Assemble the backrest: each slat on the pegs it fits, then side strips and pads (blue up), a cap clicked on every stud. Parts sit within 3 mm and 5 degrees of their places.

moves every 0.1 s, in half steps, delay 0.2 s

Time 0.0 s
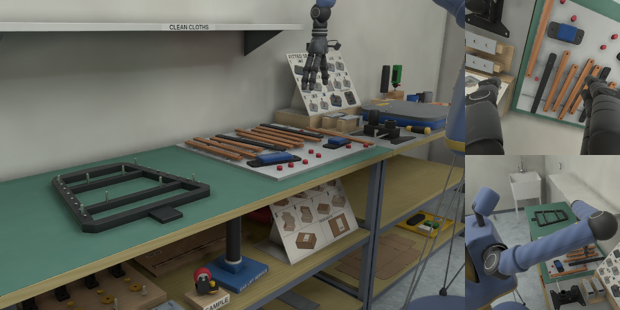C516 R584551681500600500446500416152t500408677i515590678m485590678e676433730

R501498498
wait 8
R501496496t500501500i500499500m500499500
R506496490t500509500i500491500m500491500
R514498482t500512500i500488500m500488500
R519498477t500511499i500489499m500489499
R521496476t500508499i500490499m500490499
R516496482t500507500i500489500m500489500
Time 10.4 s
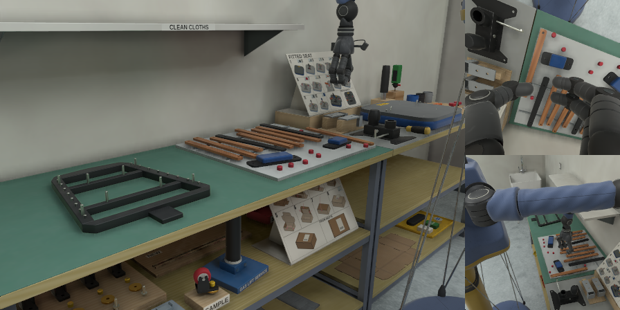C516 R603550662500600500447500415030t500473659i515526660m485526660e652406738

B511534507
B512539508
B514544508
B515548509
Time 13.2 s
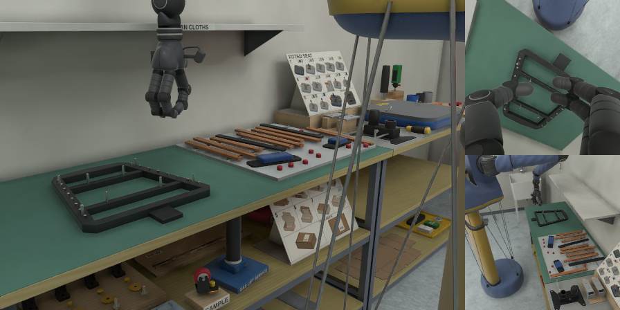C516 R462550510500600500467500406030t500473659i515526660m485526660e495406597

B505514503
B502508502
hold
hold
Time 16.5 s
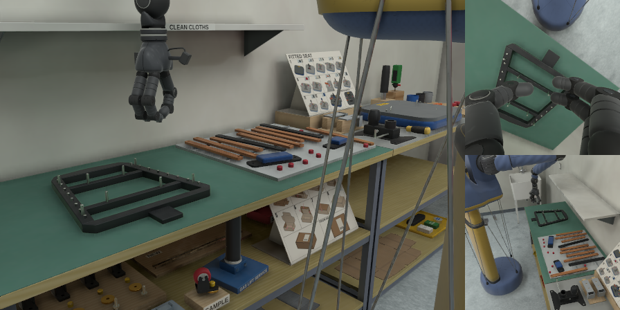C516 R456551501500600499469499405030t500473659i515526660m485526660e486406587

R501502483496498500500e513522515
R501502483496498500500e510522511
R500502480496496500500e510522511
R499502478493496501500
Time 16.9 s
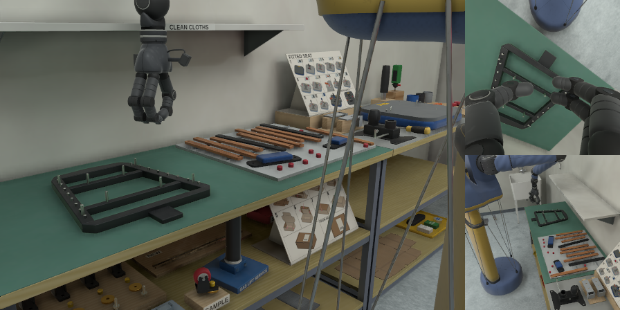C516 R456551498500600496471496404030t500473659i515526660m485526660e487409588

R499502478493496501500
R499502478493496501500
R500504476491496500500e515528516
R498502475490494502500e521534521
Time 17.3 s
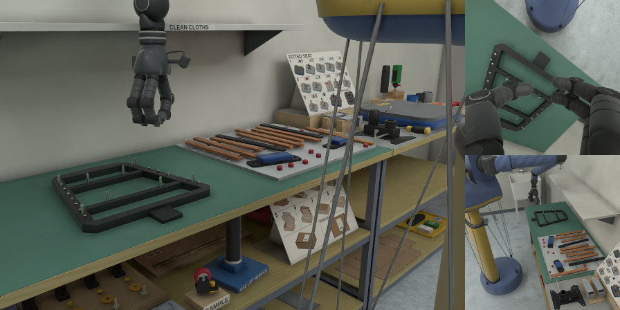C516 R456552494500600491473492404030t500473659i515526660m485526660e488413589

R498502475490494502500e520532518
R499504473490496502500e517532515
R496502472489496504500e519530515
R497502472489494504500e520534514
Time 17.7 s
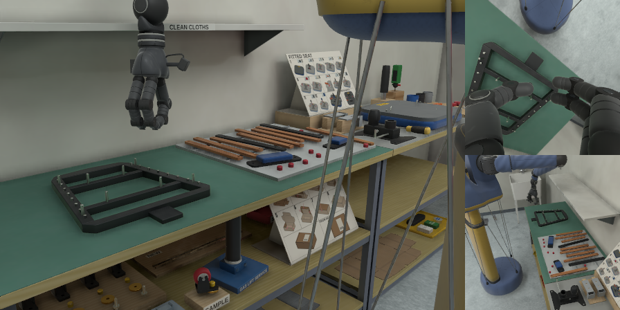C516 R455554489499599485477485404030t500473659i515526660m485526660e490419591

R495498473489494504500e522534515
R496502474489494504500e524538515
R495500473489494504500e522534515
R496500472489494506500e526538516
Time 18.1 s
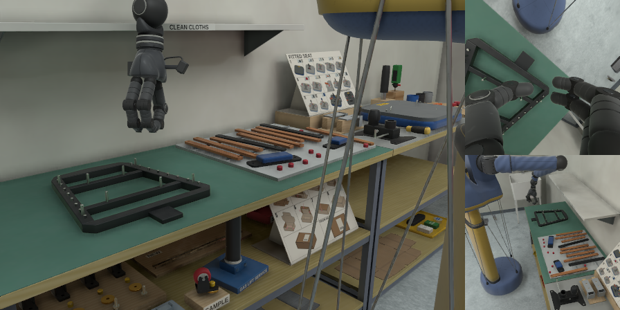C516 R454554483498597477482477404030t500473659i515526660m485526660e493425593

R493500472487494505500e529540518
R494500475487494505500e530540516
R491498476488496508500e532538517
R491498476488496508500e533542515
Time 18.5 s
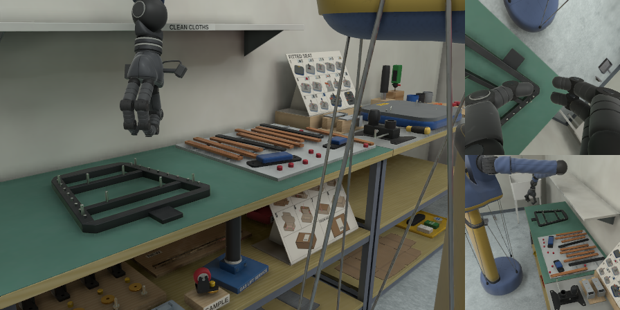C516 R452555478496595468487468406030t500473659i515526660m485526660e497433596

R490498480488494508500e535542516
R489496482487494509500e537542515
R488496483487496509500e539540516
R489496486489496510500e539538516
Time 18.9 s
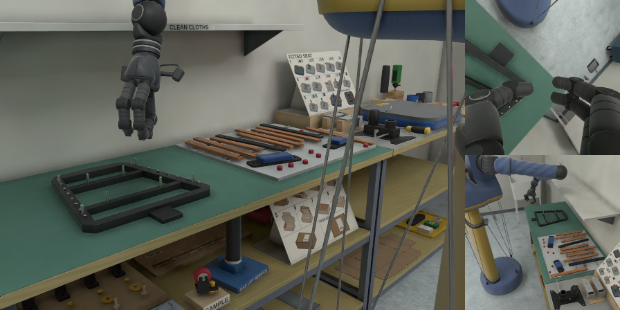C516 R450555473493591460493459409030t500473659i515526660m485526660e503442598

R488496488489496510500e540540514
R485496489489496510500e542540515
R485496493488496512500e546540515
R484494497490498513500e548538515
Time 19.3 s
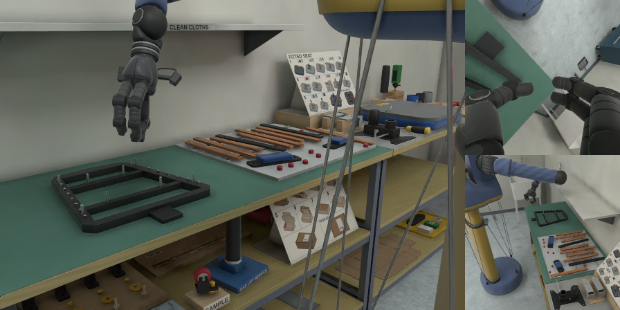C516 R447554470489587452499451413030t500473659i515526660m485526660e510450601

R484494501490498513500e549538514
R484496506491498514500e551536514
R483496508491498516500e551536513
R482496511492500516500e554536512
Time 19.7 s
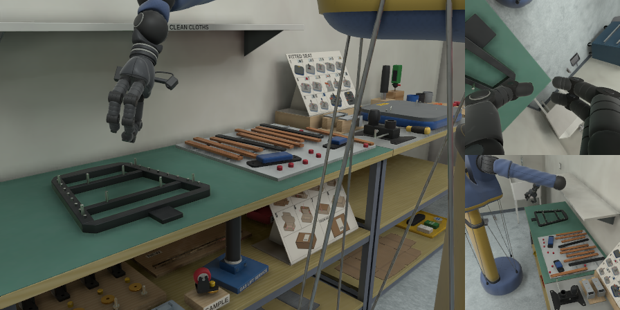C516 R443553470483581445506445417030t500473659i515526660m485526660e519458603

R482496516493500515500e554534512
R484496521495500515500e555532510
R484498526494500517500e559530512
R485498528496500518500e559528512
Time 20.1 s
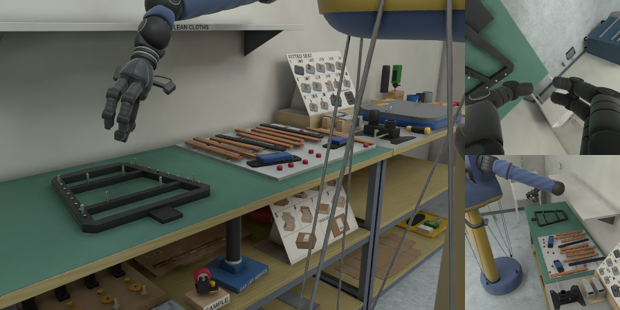C516 R438553473475576440514441420030t500473659i515526660m485526660e529466605

R485500533497502516500e558526509
R482498538499502517500e560526508
R485500542501502518500e560522508
R487500542501502518500e560520508
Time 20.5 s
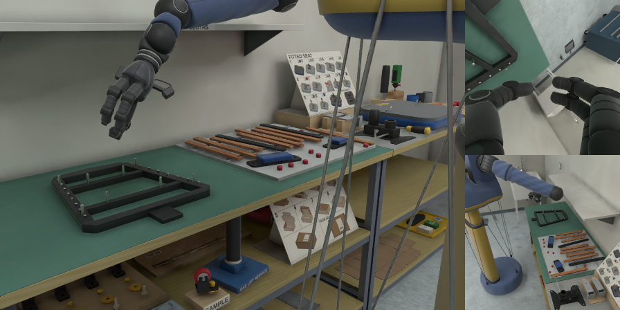C516 R435553480466570438521441422030t500473659i515526660m485526660e541472607

R488498541501504518500e559520505
R491498540501504518500e559518505
R491496538501504518500e557518504
R492496536501506518500e556518502
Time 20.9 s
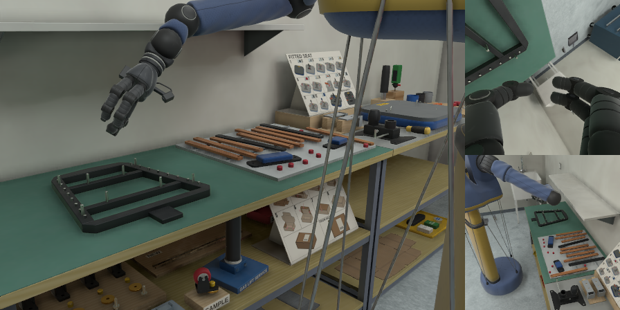C516 R431553490456566438527444421030t500473659i515526660m485526660e553477608

R492494532501508516500e553518500
R493492525501508516500e550520497
R495490520499508517500e550520497
R496488518499510517500e549520494
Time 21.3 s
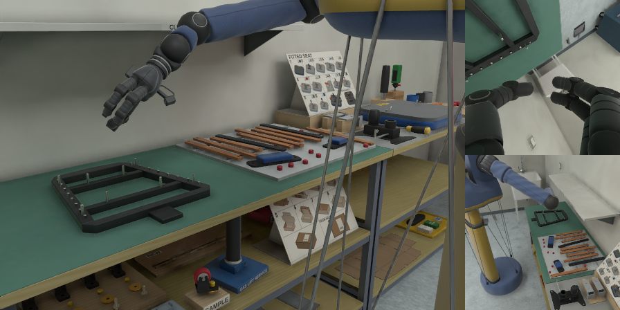C516 R429552498446560441531449420030t500473659i515526660m485526660e564480609

R495486515498512514500e547520493
R496484514498512514500e546522490
R497484512498514514500e544522490
R497482512496514514500e545522488
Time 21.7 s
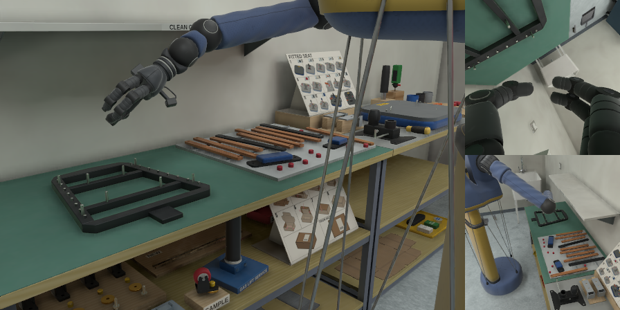C516 R427550503436553444531452418030t500473659i515526660m485526660e573485607

R497480512496514514500e544524485
R494478513496518514500e542528484
R490474513496520514500e539534478
R484470510495524515500e535540472
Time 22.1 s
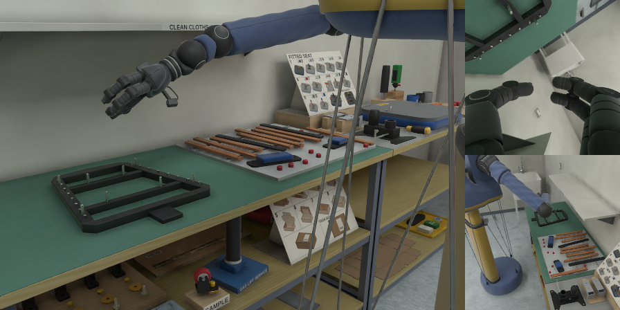C516 R426546507426545450528453416030t500473659i515526660m485526660e582490604

R479466508493528515500e532548464
R474460508491532511500e526562453
R473458510487536509500e522572442
R475462511486538507500e519574436
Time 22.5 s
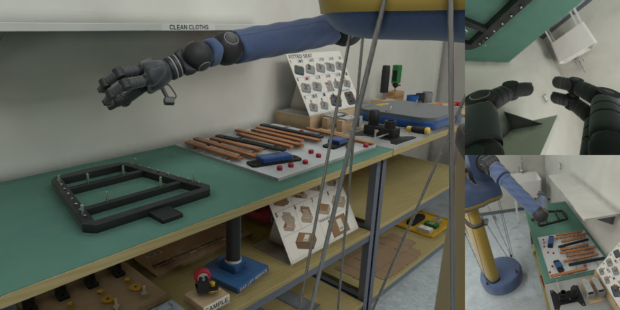C516 R422540510414535462518451414030t500473659i515526660m485526660e589499599

R481466513485538504500e514572432
R487470514482538501500e513570429
R494478517481536498500e514568427
R503484521481536498500e515564425
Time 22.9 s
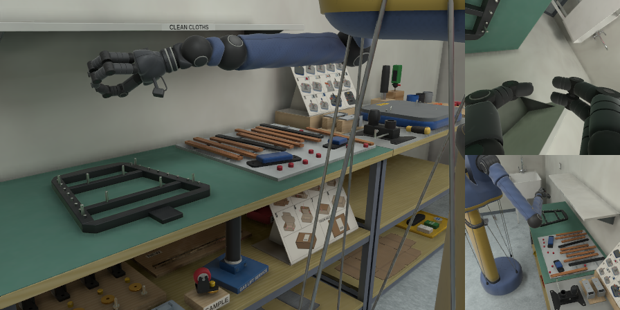C516 R416532514406529483497443418030t500473659i515525660m485525660e593514586

R509490524480536495500e515560423
R516496527479536493500e514558421
R522500528477536492500e514556421
R526504530477534492500e515552419
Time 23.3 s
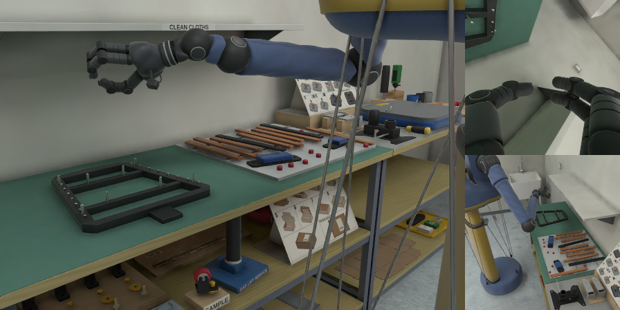C516 R416529520405531504475432431030t500473659i515525660m485525660e595527570

R530508531478532490500e512548417
R532510530479532488500e509544418
R532508530482530487500e502540419
R530506529484526486500e495538421
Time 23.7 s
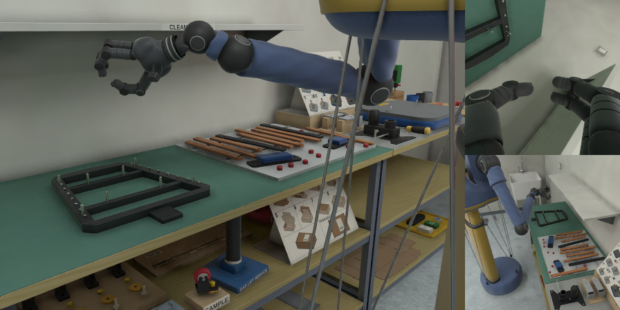C516 R422530528410539520456424452030t500473659i515525660m485525660e599538553

R526502530484522486500e487536423
R522500530486520487500e479532426
R516496527489516486500e471528429
R511494523491512487500e464524435
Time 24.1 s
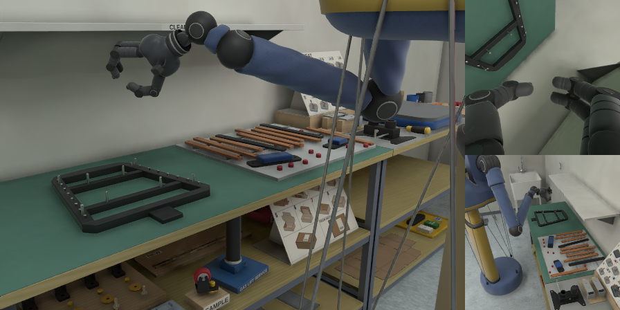C516 R429533536420552530441424472030t500473659i515525660m485525660e599546537

R510492522492510490500e460520440
R509492519492508490500e457518445
R507494514490506489500e453514450
R507494510490504489500e452510456
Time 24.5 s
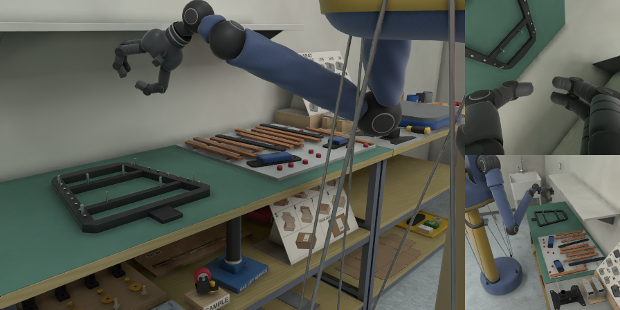C516 R433533542428561533432428484030t500473659i515525660m485525660e593552521

R507496510490504489500e455508459
R509498509489502491500e458506461
R512500508487500490500e458506461
R515504507488500488500e459504459
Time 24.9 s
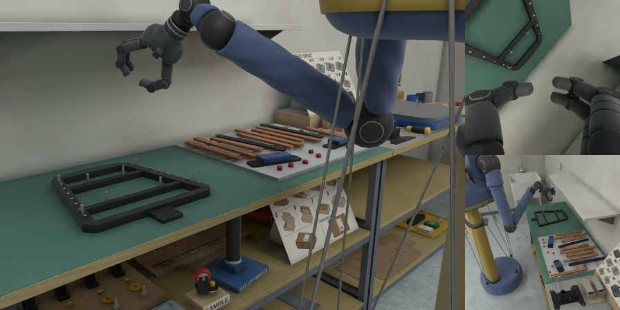C516 R434532545434570529426433492030t500473659i515525660m485525660e583555507

R520510514488498488500e465502462
R530520525489498486500e466502460
R542530539490498484500e473500468
R554538556493498481500e487500485
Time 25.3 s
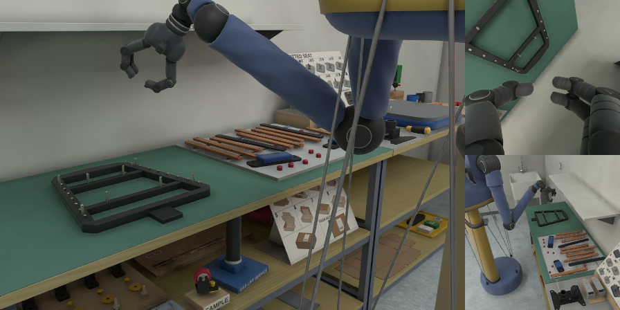C516 R438534547440577522421439498030t500473659i515525660m485525660e574556496

R562542566496500480500e499500497
R569546574500500480500e510500511
R574546578502500481500e518500519
R579544576502500481500e519500522
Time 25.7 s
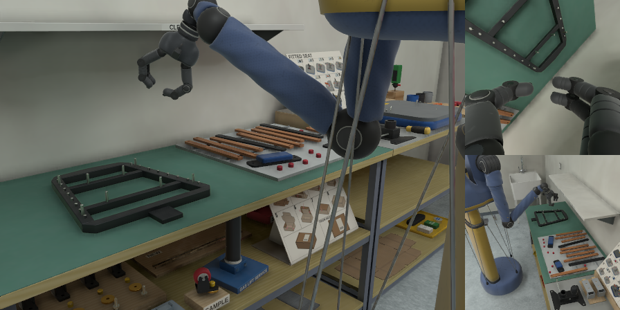C516 R449543559450585515414449500030t500473659i515525660m485525660e570556489

R581540573500500480500e520500523
R583538569500502480500e521500521
R583536564502502481500e522500519
R583534558501500483500e523502517
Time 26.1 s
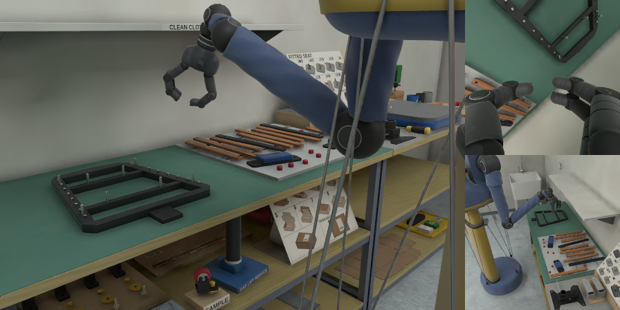C516 R466554576462591515408462499030t500473659i515525660m485525660e573557491

R584530552499500484500e520500518
R583528549498500486500e518498517
R580526546498500486500e517498515
R578524540498500486500e516500514
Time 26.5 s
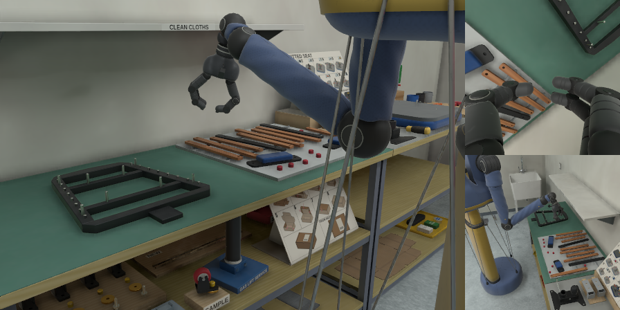C516 R485562590474596514404474500030t500473659i515525660m485525660e577557493

R576522535497500488500
R574520530496500489500
R571516528496500489500e516498514
R570516526496500489500e514498513
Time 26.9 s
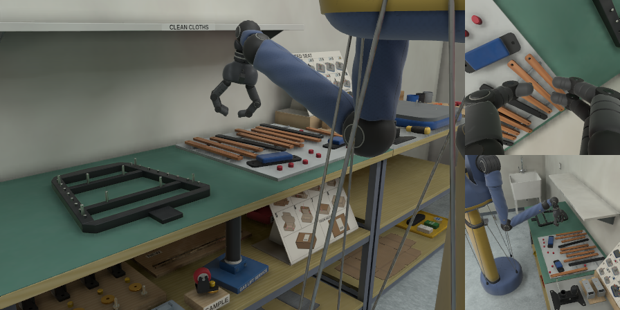C516 R505569600484598510401484500030t500473659i515525660m485525660e581557495

R567516522496500489500e513500510
R562512518495500491500e513500510
R557510515497500492500e513498510
R553510514497500492500e512498508
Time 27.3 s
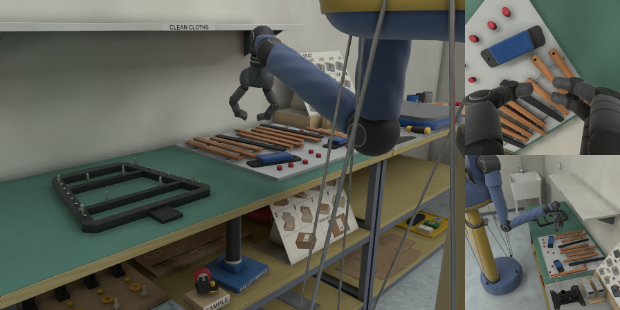C516 R518573606490599507401490500030t500473659i515525660m485525660e583557496

R550508510496500494500e509500509
R546506510496500494500e507500508
R542504508498500495500
R539504507498500495500
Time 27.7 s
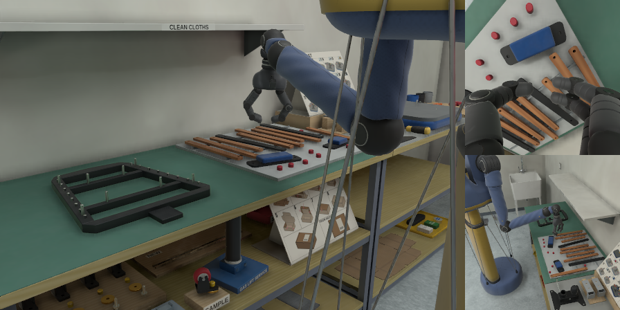C516 R530576609495600504400495500030t500473659i515525660m485525660e586557496

R533504504497500497500
R529502504497500497500
R523500502
R520500500499500497500e498500504
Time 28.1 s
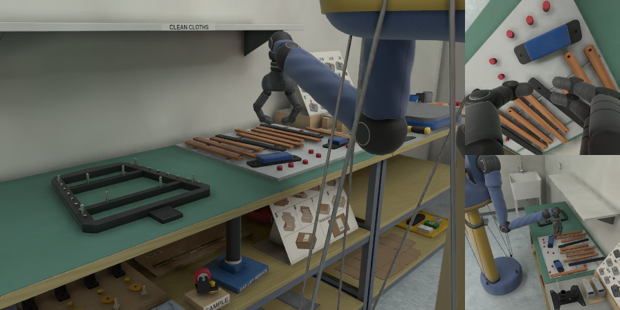C516 R539577611498600502400498500030t500473659i515525660m485525660e588556497

R516500499
R512500499
R507498499
hold
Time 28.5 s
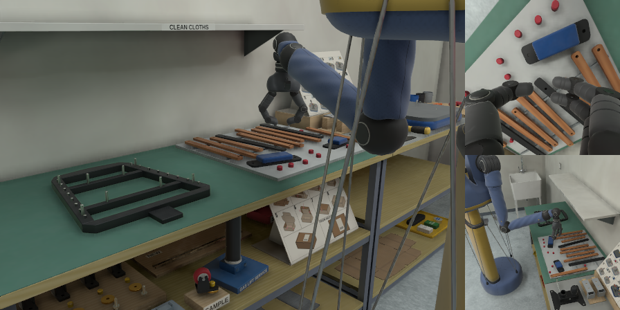C516 R543578612500600500400500500030t500473659i515525660m485525660e588556497

hold
hold
R494500504498496499500
R485502509498488499500
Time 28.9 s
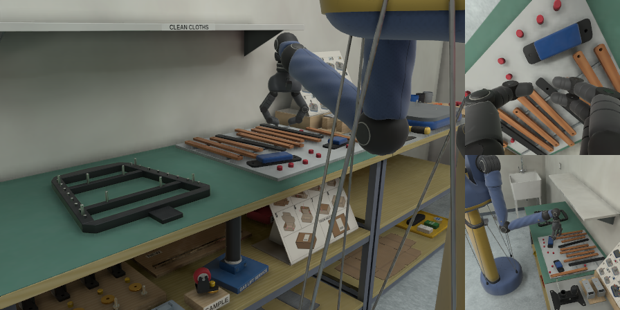C516 R544578612500600500400500500030t500473659i515525660m485525660e588556497

R474506514500480500500
R463510518502474501500
R457512522500468500500
R453512525500464500500
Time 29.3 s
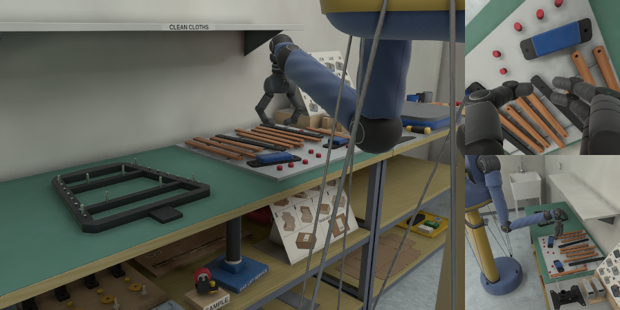C516 R539580615500600499401500489030t500473659i515525660m485525660e586556500

R453512527502462501500
R453514527502464501500
R453512527502464501500
R453512527500464500500
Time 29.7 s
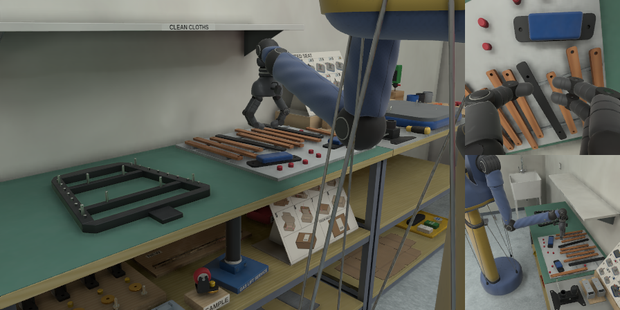C516 R529584621501600499407500462030t500473659i515525660m485525660e578556505

R453512525499466502500
R459512523501468503500
R467508518502474501500
R474504512502480501500
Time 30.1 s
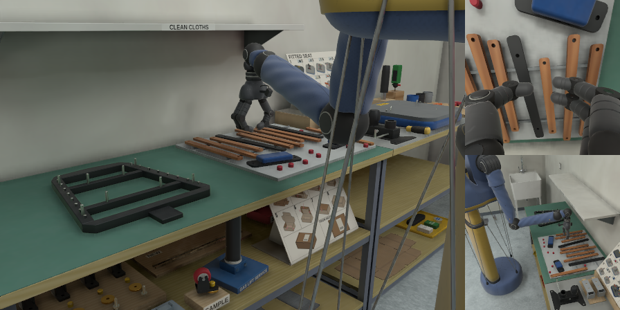C516 R517588628500600499423500437030t500473659i515525660m485525660e568554512

R482502510502486501500
R489500506500490500500
R495498502
hold
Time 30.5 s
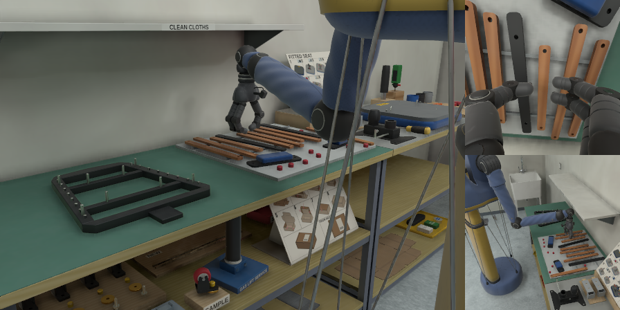C516 R513589630501600499430500428030t500473659i515525660m485525660e566553514

hold
hold
hold
R490506507
R479516517501500503500
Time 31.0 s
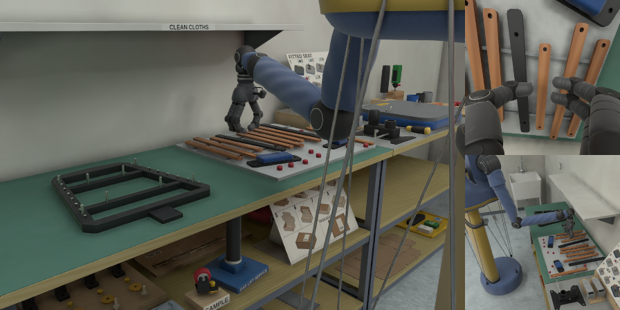C516 R512589631501600499431500427030t500473659i515525660m485525660e565553515

R468528527
R463534532
R470534526
R480528515
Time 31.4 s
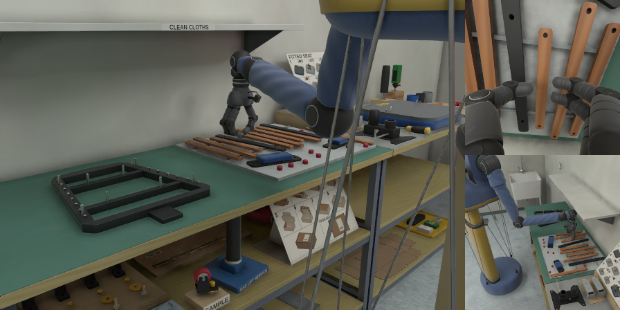C516 R507594635500600499431499427030t500473659i515525660m485525660e562552518

R491524505
R500518500
hold
R502500496
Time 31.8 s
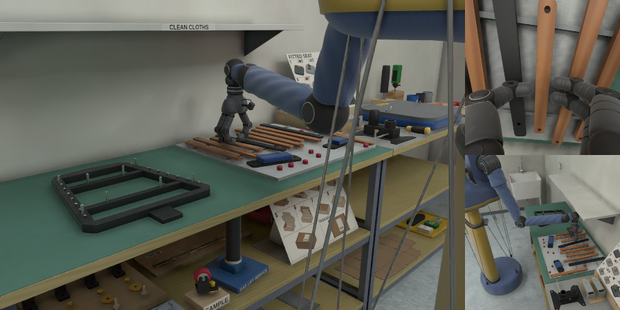C516 R503601639500600499431499427030t500473659i515525660m485525660e561550523

R501498498502500501500
hold
Rt500504500i500496500m500496500
Rt500505500i500495500m500495500
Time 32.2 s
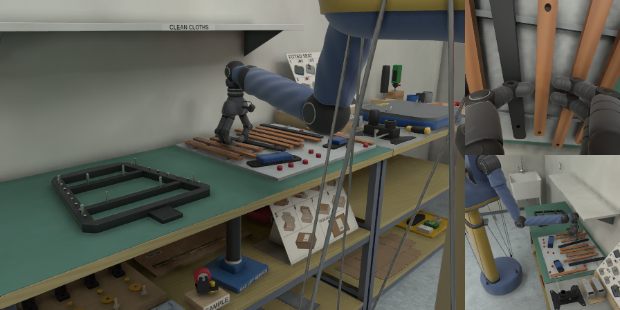C516 R503602639500600500431500427030t500473659i515525660m485525660e561550522

Rt500505500
Rt500503500i500495500m500495500
Rt500503500i500495500m500495500
Rt500499499i500500499m500499500
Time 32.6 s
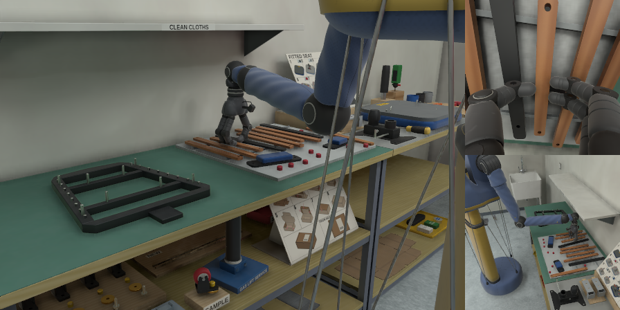C516 R503602639500600500431500427021t500478659i515521660m485521660e561550522

Rt500501498i500499499m500499499
R501498498
Rt500503499i500498500m500498499
R501494498
hold
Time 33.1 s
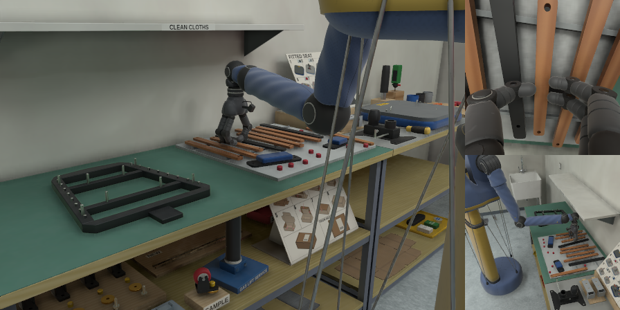C516 R503602639500600500431499427019t500478658i515520659m485519660e561550522

Ri500497499
Rt500503499m500497499
Rt500504498i500496498
hold
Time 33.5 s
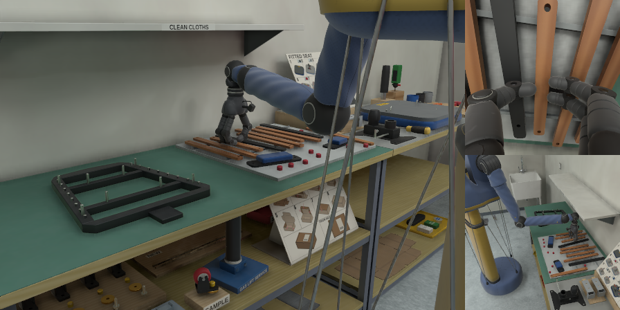C516 R503602639500600500431499427019t500478658i515519660m485519660e561550522

R502492496m500497499
R502480496
R499464497
R489450491500504500500
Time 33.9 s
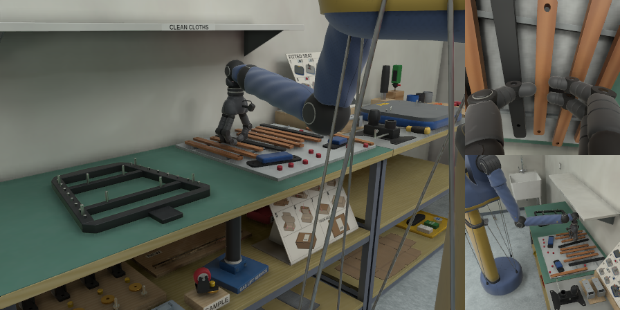C516 R503601639500600500431500427019t500478659i515519660m485519660e561550522

R477444478500510500500
R457456460500520500500
R437472447500530500500
R426488437500534500500
